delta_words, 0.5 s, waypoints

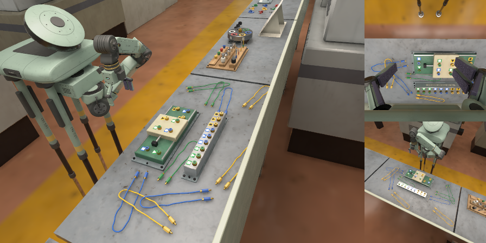R -329 589 926, 0 100 0, 43 0 90, 120. Base. Camera 893, -6 63 77, 100 9 0

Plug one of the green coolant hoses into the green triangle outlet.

R right 1 down 2 near 1 tipnear 2 ccw 10 tipleft 1 close 47
